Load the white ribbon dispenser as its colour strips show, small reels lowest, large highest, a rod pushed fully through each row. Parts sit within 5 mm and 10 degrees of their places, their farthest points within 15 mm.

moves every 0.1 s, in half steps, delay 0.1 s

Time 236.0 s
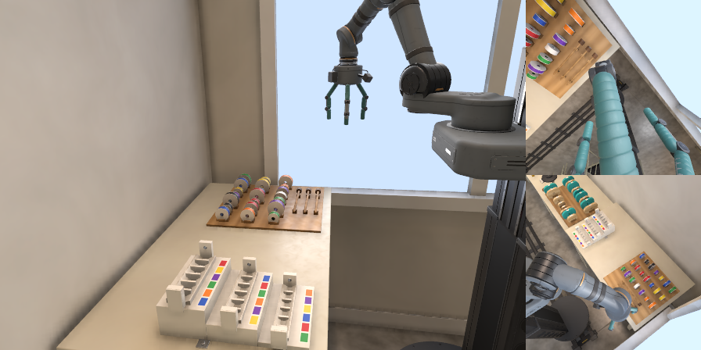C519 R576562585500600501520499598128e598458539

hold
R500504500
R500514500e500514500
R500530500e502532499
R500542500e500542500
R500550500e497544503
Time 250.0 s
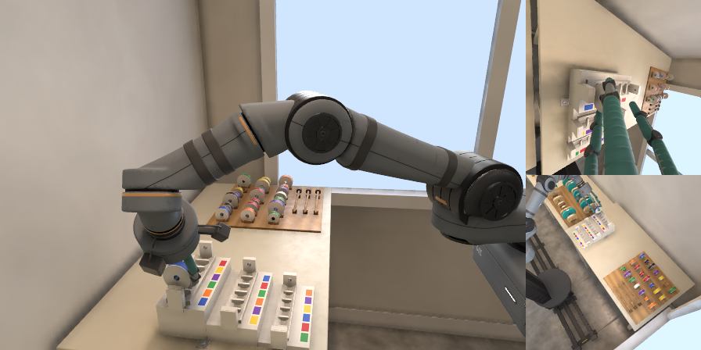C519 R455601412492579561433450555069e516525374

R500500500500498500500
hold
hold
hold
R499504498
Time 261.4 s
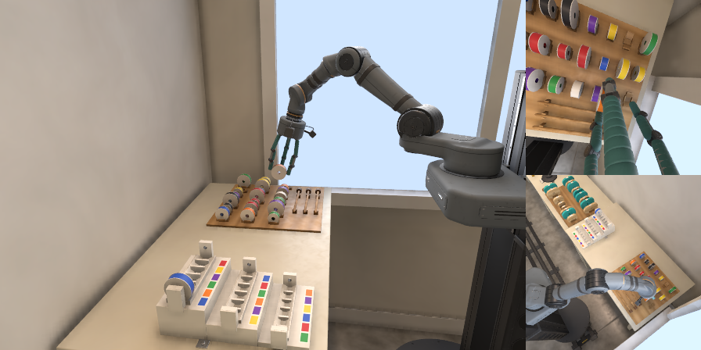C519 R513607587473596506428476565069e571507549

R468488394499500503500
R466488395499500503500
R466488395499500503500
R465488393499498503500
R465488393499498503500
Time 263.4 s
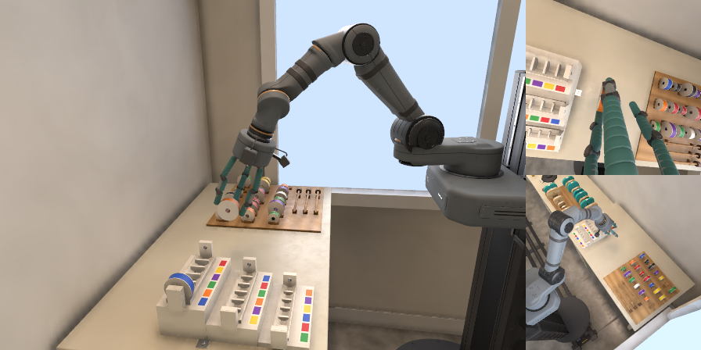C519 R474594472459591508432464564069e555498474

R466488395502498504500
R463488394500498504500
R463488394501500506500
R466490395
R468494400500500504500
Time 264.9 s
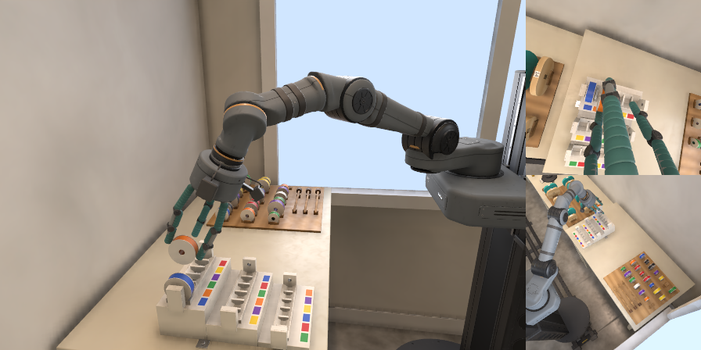C519 R457593422455589509434460563069e544524441

R496522500
R493542499
R493550499500502500500
R497544499
R500536500
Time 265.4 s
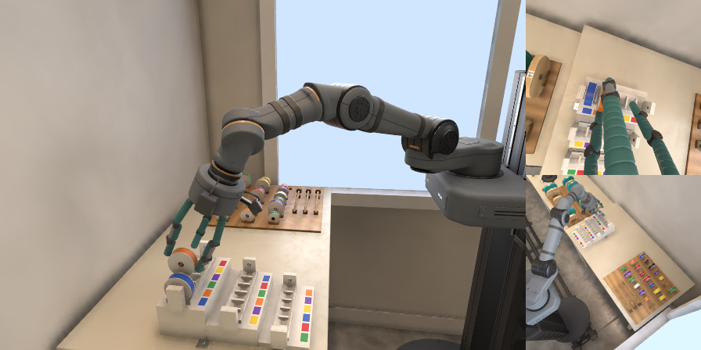C519 R456602422455589509434460564069e542529440

R501526502
R500518500
R502512499
R502510499
R500512500
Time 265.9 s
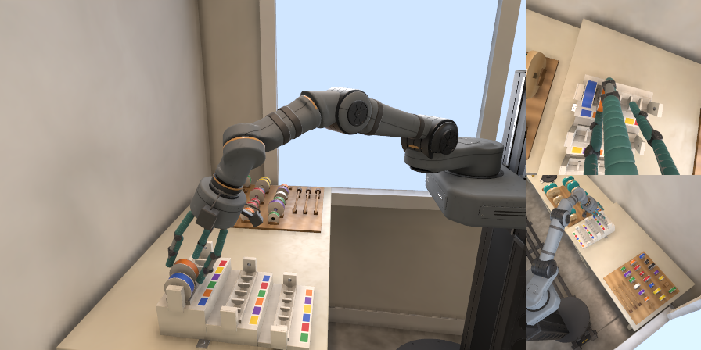C519 R456607422455589509434460564069e542530440

R500516500
R500518500
hold
R500504500
hold
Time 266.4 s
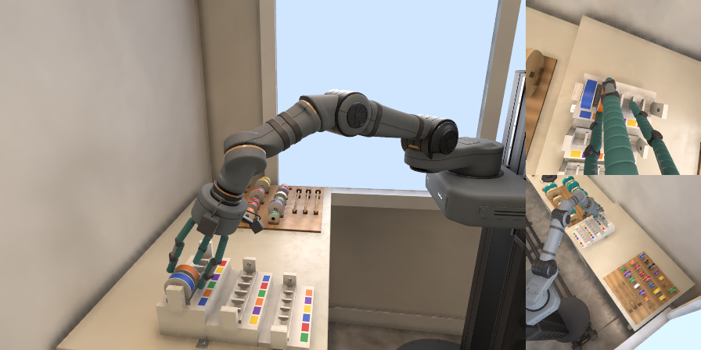C519 R456610422455589509434460564069e541531440

hold
R500502500500500500510
hold
hold
hold
hold
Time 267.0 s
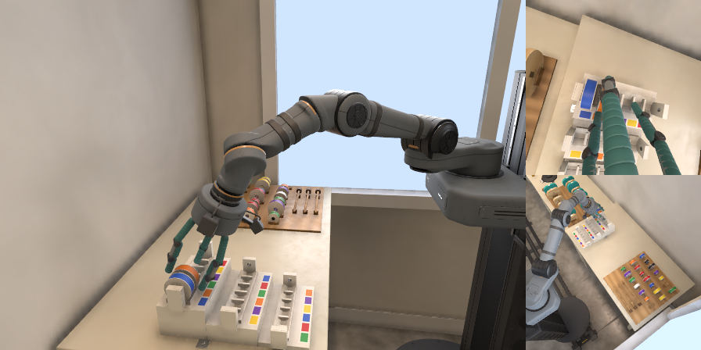C519 R456611422455589509434460564079e541531440

hold
R506488498
R514468496
R517456510
R515460535
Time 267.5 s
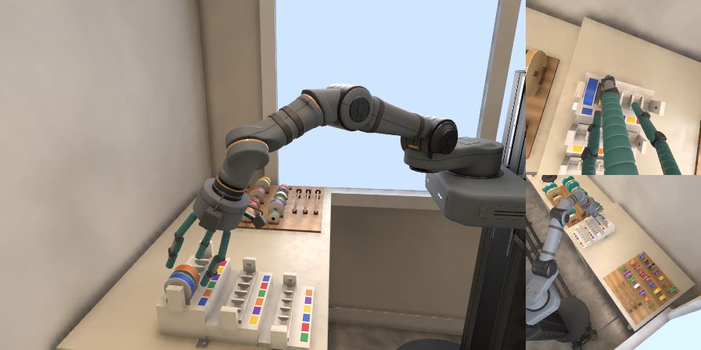C519 R459605422455589509434460564079e543525441

R512474564501500497500
R511490591503502497500
R513498607504502498500
R513502612504502498500
R513502612506502498500
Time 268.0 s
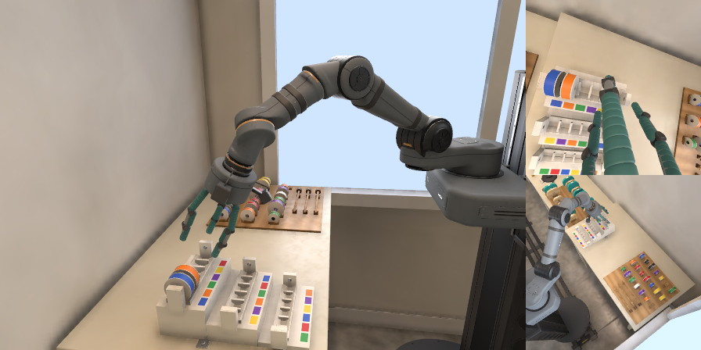C519 R462602446455589511435459564079e546512456

R513504612506504498500
R515504611506504498500
R515504611506504499500
R513502612506504499500
R512502610506504498500
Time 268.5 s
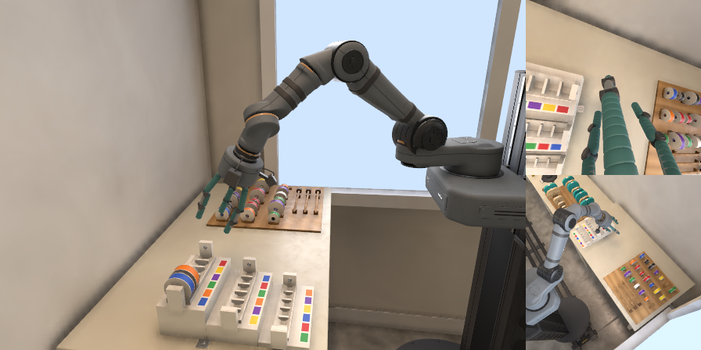C519 R466602477456588517436456564079e547505472

R513502612507504497500
R513504612508504499500
R512504610508504499500
R514502609507504497500
R515502611507504497500
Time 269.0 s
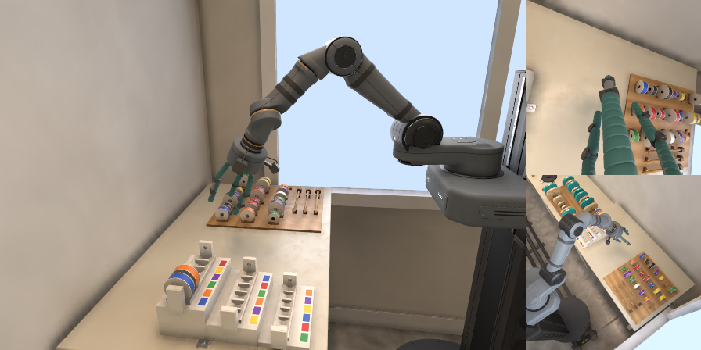C519 R470603507459588524438453563079e548503488

R513502612506504499500
R512502610506504499500
R512502610508504499500
R512502610508504499500
R513502612506504499500
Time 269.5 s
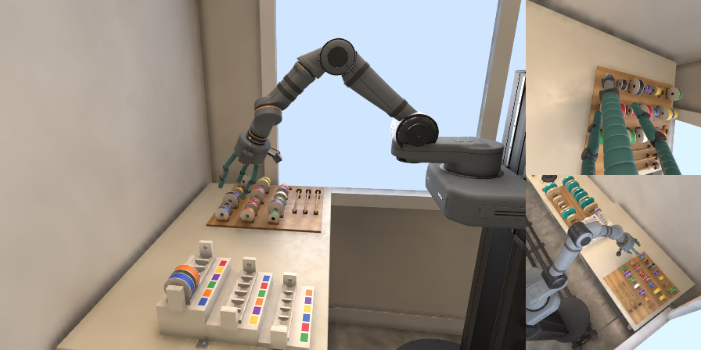C519 R475604537461587532439450562079e549504504

R513504612506504499500
R513502612508504499500
R512502610508502499500
R512502610506502499500
R512502610506504499500
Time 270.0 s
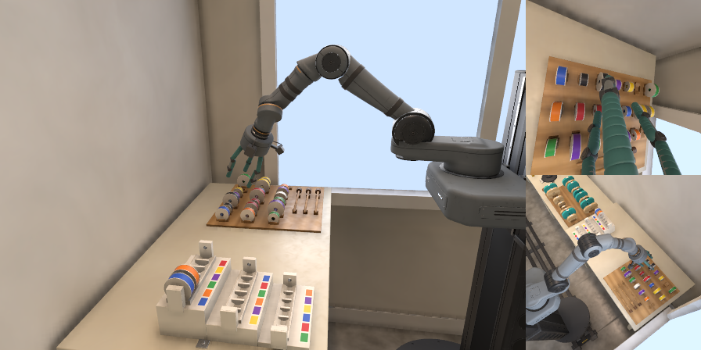C519 R479605568463585538440447560079e550509521

R512502610506504499500
R512504610506502499500
R512506610504502500500
R512512608504502500500
R510518600505502502500
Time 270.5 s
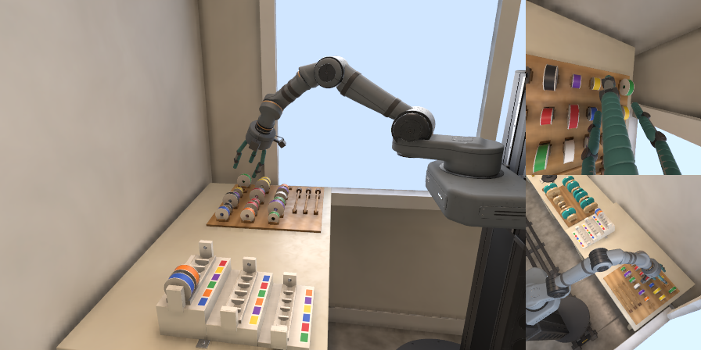C519 R483607598465584543441445559079e553518538

R508524584
R507524567503502501500
R505522548
R502518530503500501500
R500510515
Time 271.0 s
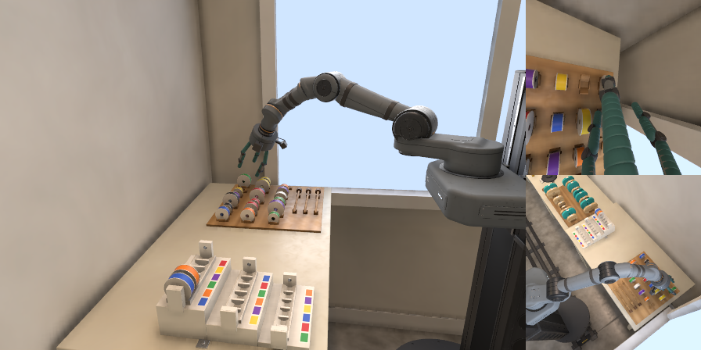C519 R485613614466583544442444559079e554529548

R499504507
hold
hold
R500500500
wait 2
R495516509
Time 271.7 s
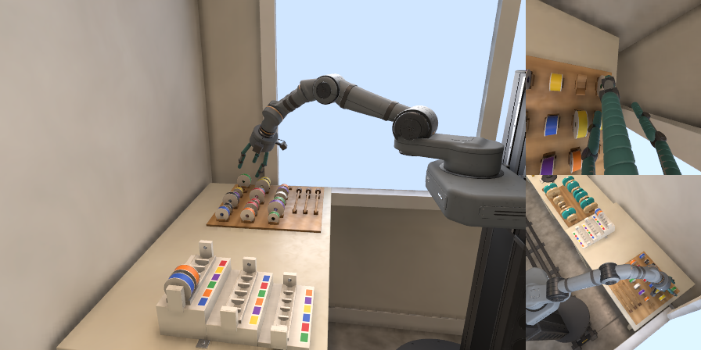C519 R485613615465582545442443559079e554530549

R488534518
R482542523
R483538520500500500500
R487528516
R491520515
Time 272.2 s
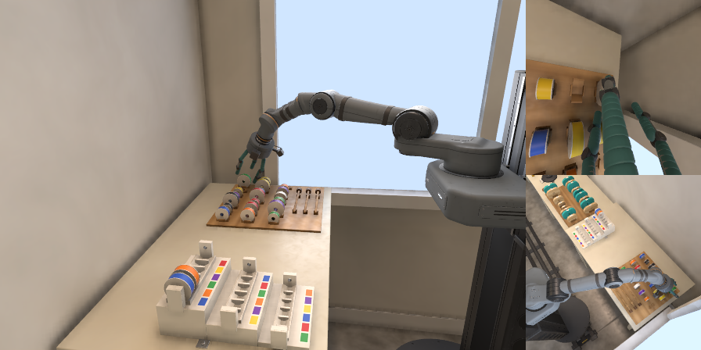C519 R481622620466583545442444559079e551546552

R491516510
R493512505
R496506502
hold
hold
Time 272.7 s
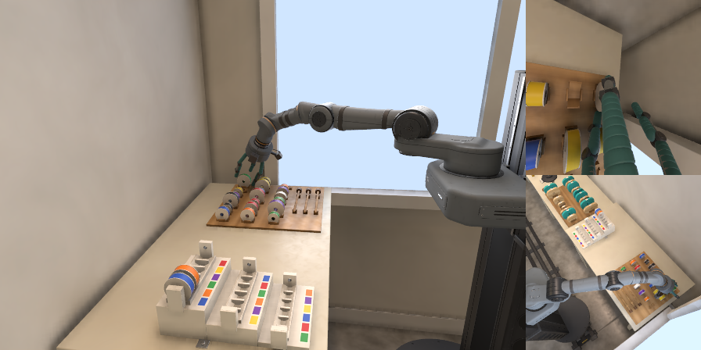C519 R480625622466582545442444559079e551553552

R498500501500500500486
hold
hold
hold
hold
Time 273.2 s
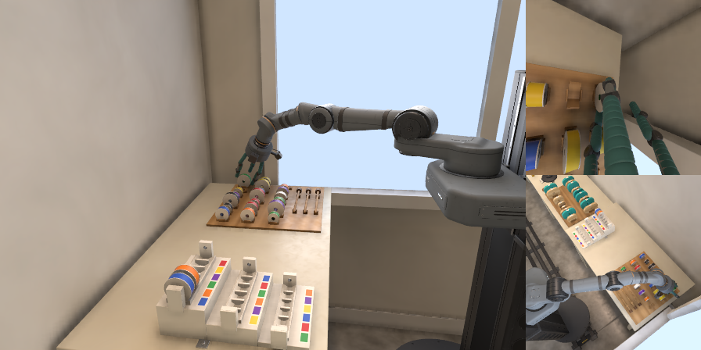C519 R480625622466582545442444559069e551554552

hold
R501502502500500500494
hold
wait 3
R500480500
R499458498
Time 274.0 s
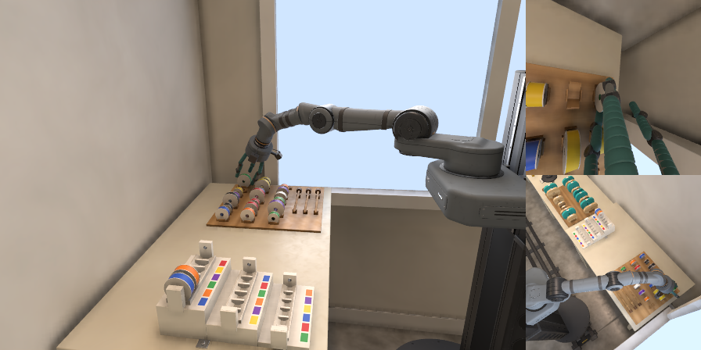C519 R480625622465582545442444559069e551554552

R500438489
R500434474499500498500
R495442443
R493456414
R492468395500500496500
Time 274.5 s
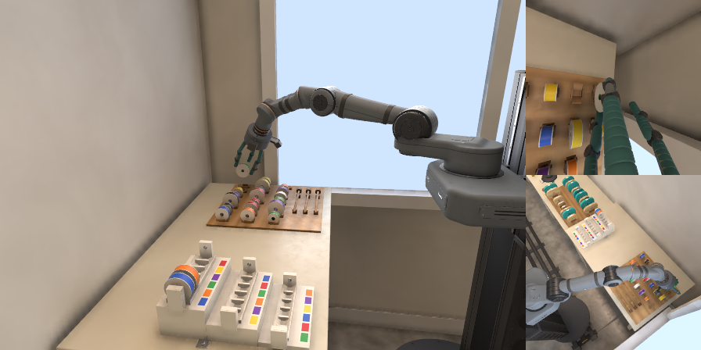C519 R479610614466583545442444559069e551530546

R493480388
R493488388
R494490389498502494500
R494488389
R494488389498500494500
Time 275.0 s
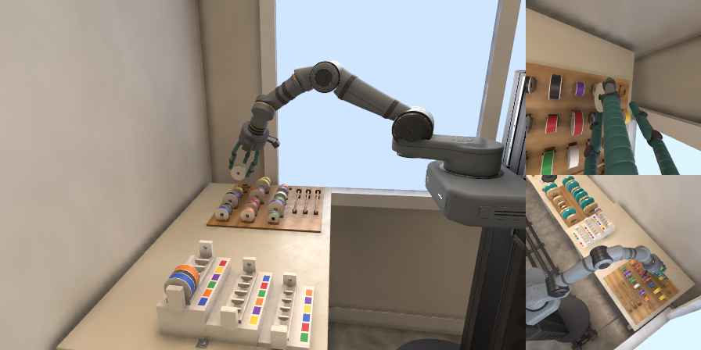C519 R476604583468584545440446559069e548516526

R492488390500500496500
R492488390500500496500
R491488388500500496500
R492488390498500494500
R490488391
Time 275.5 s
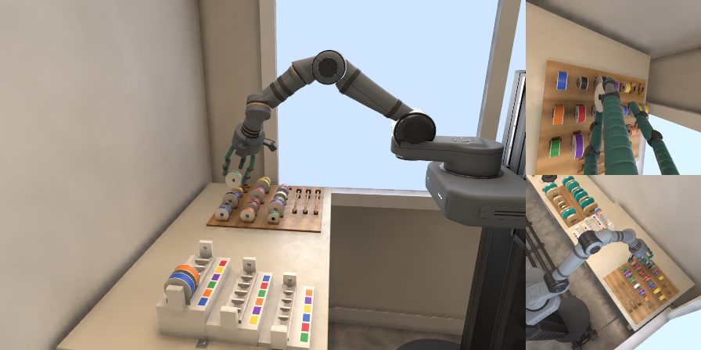C519 R473601553471585544438448559069e546510507

R490488391498500496500
R492488390500500496500
R491486388500500496500
R490486391500500496500
R490488391
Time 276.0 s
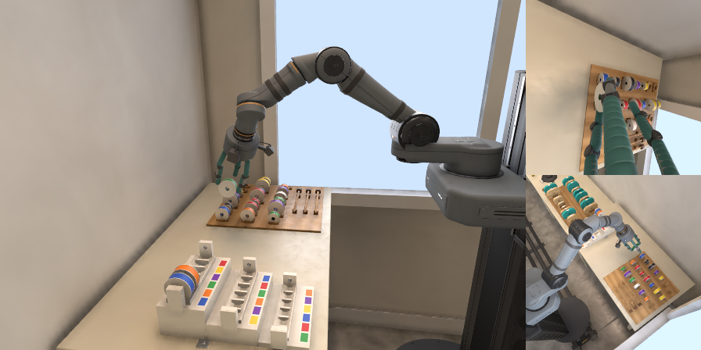C519 R471597526473586543437450559069e544509492

R490488391498500496500
R490488391
R490488391499500498500
R490488391
R490490395499500498500
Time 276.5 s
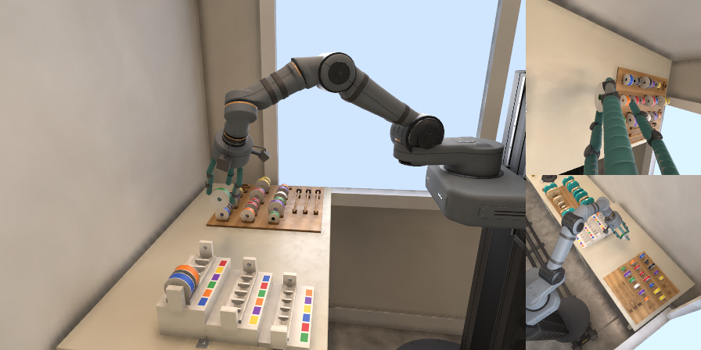C519 R468594493476587543435453560069e541514470

R491492404
R492494421
R496496439500500500500
R497498458
R496500471
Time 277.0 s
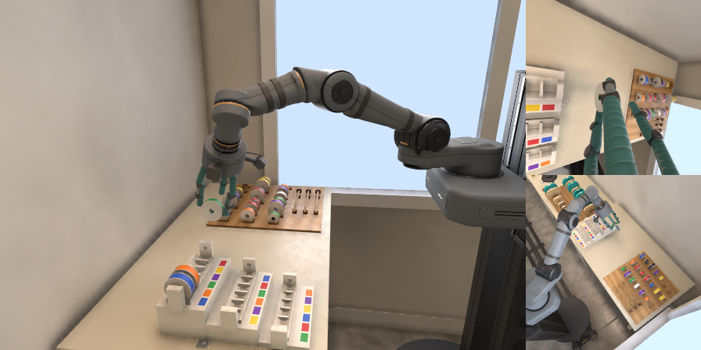C519 R466592471477588542435454560069e539523456

R498500486
hold
hold
hold
B500504500
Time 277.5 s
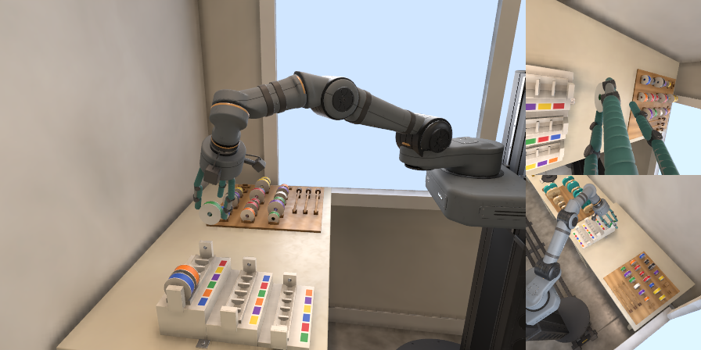C519 R465592468477588542435454560069e538525455

B500515500
B500530500
R499502494502500499500 B500543500
B500552500
B499557500
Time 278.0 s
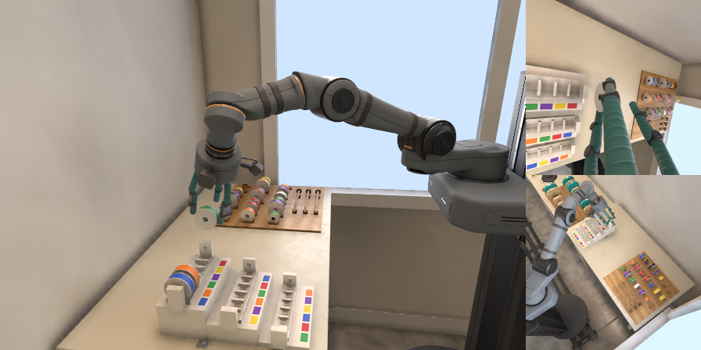C519 R463592454477588542435454560069e535525438

B499556500
B500550500
B500539500
B500525500
B500510500
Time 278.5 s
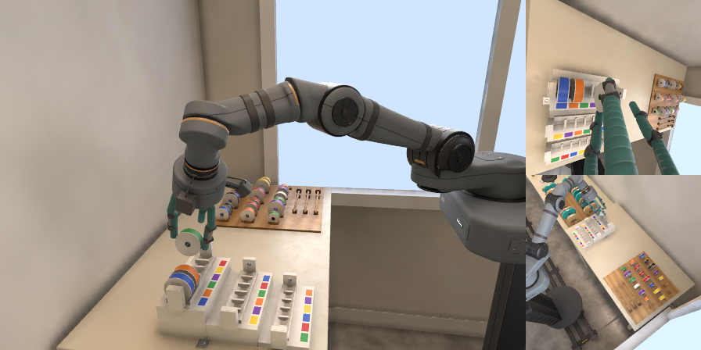C519 R458592427477587543435454560069e531525413

hold
hold
hold
hold
hold
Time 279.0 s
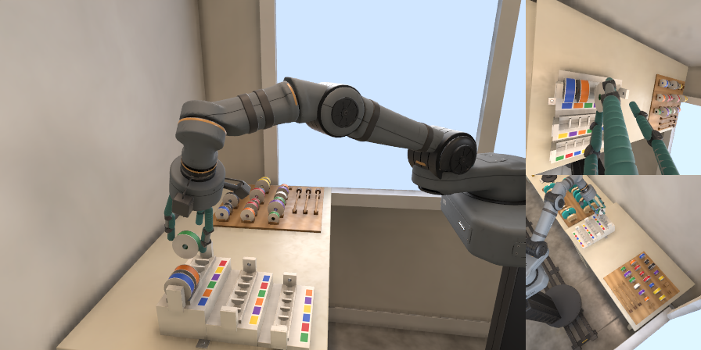C519 R458592428477588543435454560069e531525414

hold
hold
hold
hold
hold
R501520502
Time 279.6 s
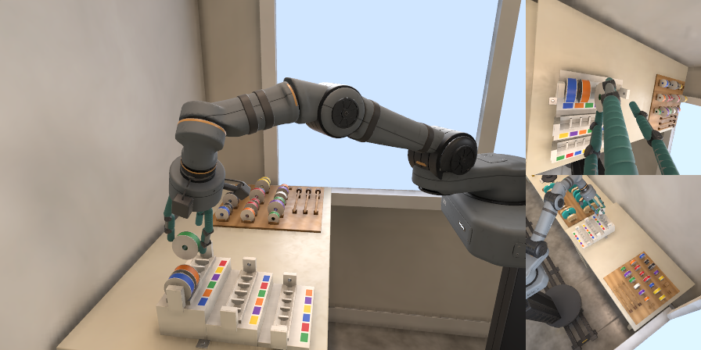C519 R458592427477588543435454560069e531525413

R503538501
R503544501
R500538500
R500530500
R500524500
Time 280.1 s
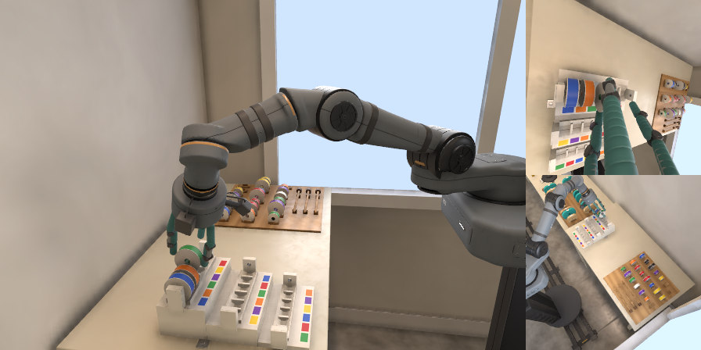C519 R458602427477587543435454560069e530527414

R500516500
R500510500
R500510500
R500514500
R500518500
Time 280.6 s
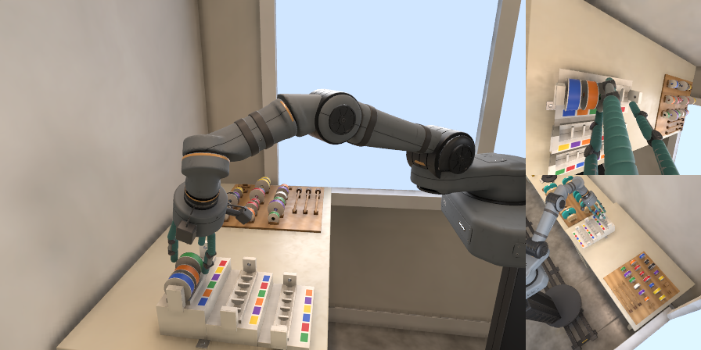C519 R458606427477588543435454560069e529528414

R500518500
R500510500
hold
hold
R500500500500500500510
hold
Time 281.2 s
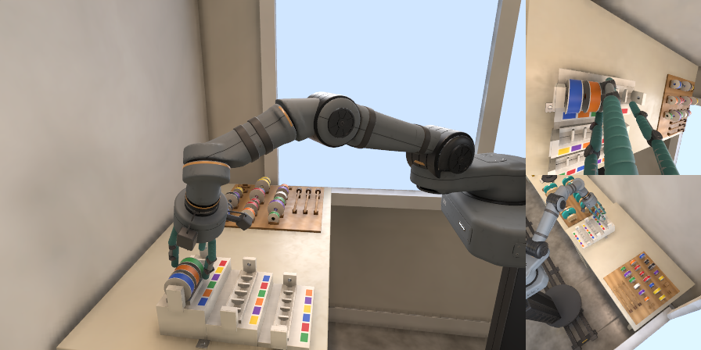C519 R458608427477588543435454560069e529529414

hold
hold
R501498497
R505482491
R510466487
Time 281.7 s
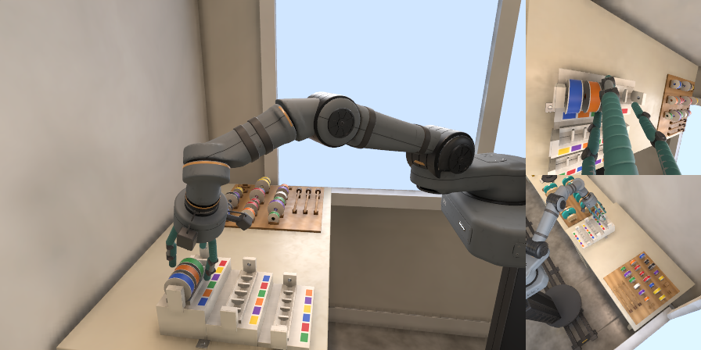C519 R458608427477588543435454560079e529528414

R515460500
R519466524
R526482561501500497500
R537496586
R542504597502502495500
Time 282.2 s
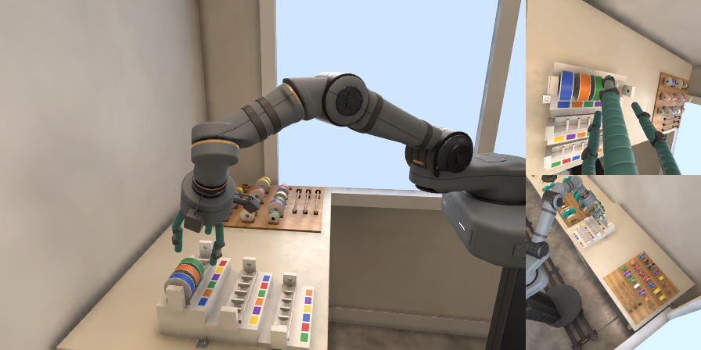C519 R464600434478587543434454559079e534515421

R544506597501502493500
R541508596501502493500
R541508596504502494500
R542508597504502494500
R541508596503500492500
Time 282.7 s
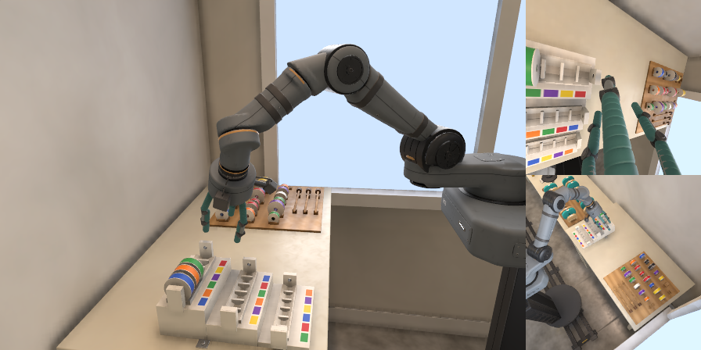C519 R475602461482587545433456559079e539507437

R541508596503502492500
R541508596503502492500
R542506597503502492500
R542508597503502492500
R541508596504502494500
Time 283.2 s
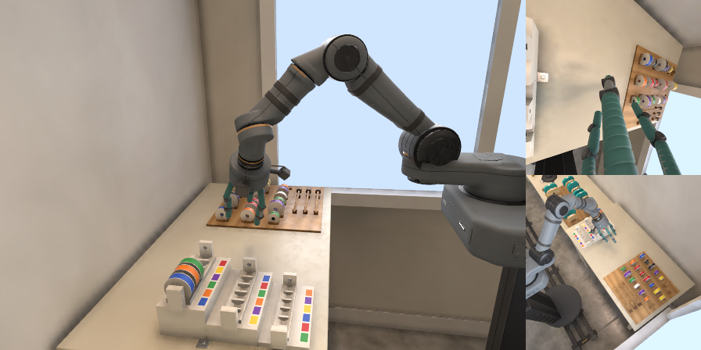C519 R487604487489587548430459559079e542503453

R541508596504502494500
R541508596504502494500
R541508596501500493500
R541508596502500495500
R540510594502502495500
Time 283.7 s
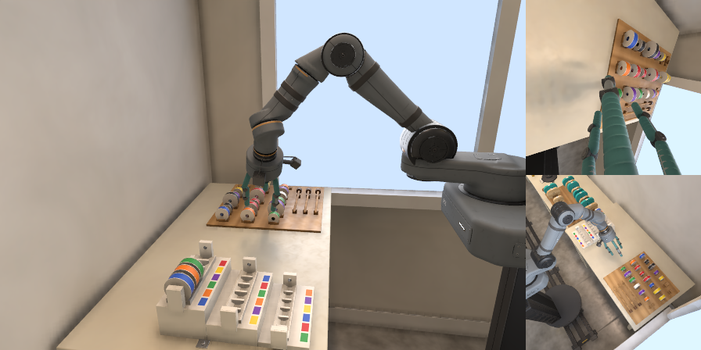C519 R499606513494587550428462558079e546502469

R537510586502502495500
R533512577503500497500
R528512564
R524510551502500499500
R515508535
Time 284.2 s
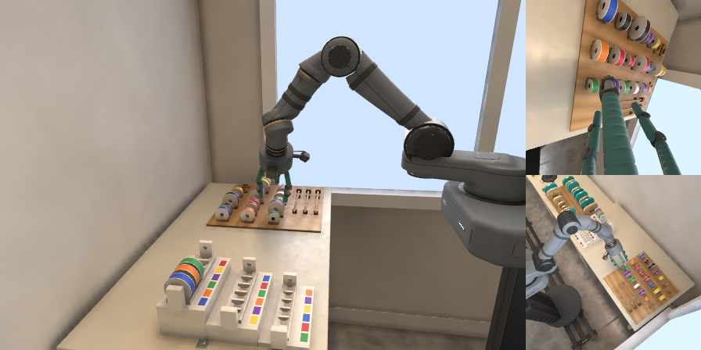C519 R508609534497586551428463558079e548504481

R509506520
R504504509
hold
hold
hold
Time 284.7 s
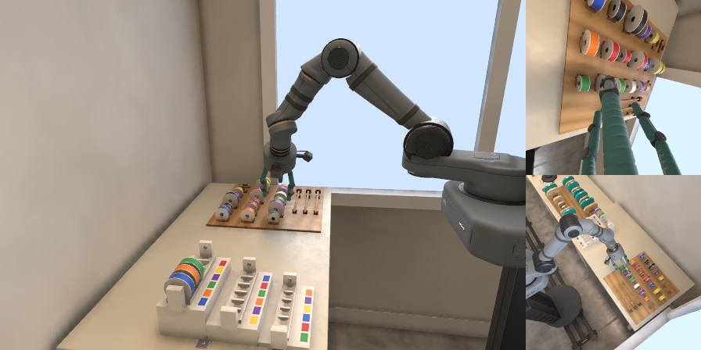C519 R510611538497586552428463558079e549504483

hold
R498518512
R499538522
R498546527499502498500
R498544525
R498534520
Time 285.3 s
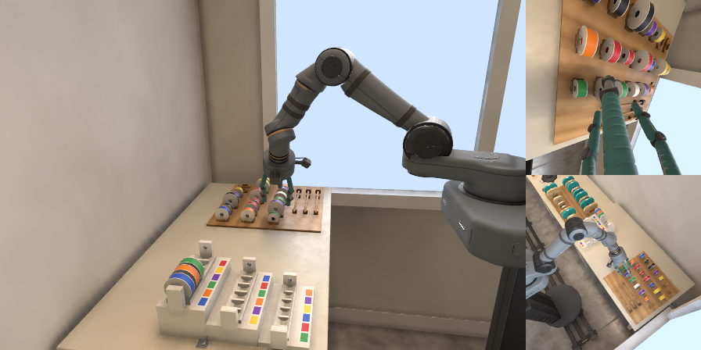C519 R510619543499586551428464559079e546509487

R498526516
R498518512
R501512508
R500504504
hold
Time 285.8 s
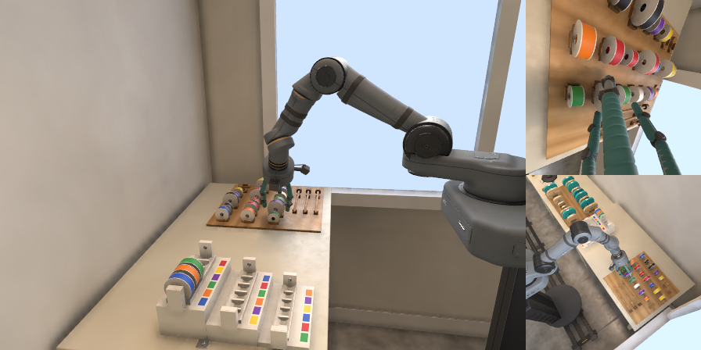C519 R510624546499586551428464559079e544515491

hold
R499500498500500500486
R500502500
hold
hold
hold
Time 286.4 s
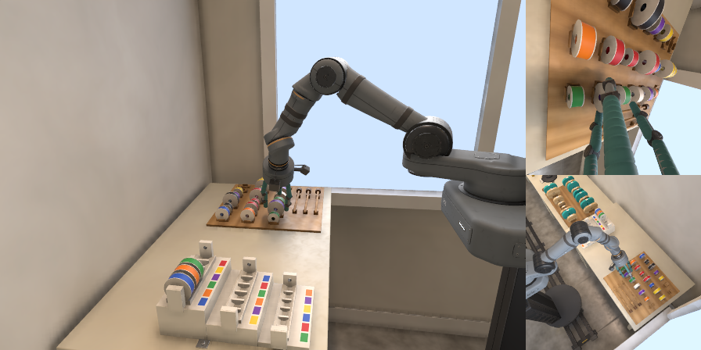C519 R510624546499586551428464559069e543515491

hold
R500500500501500502495
hold
hold
hold
